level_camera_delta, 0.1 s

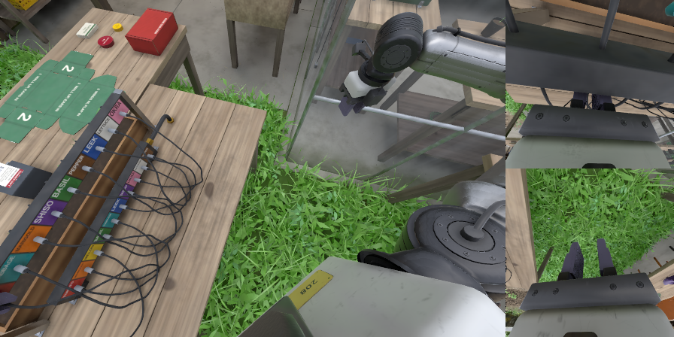R 271 406 342, 0 100 0, 97 0 26, 25. L -606 523 -145, 0 100 0, 28 0 96, 12. Base. Head -35 69. Camera 740, 0 93 36, 100 0 0

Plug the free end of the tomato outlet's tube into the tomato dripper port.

R501500500 L503499500500500500513 B500500500
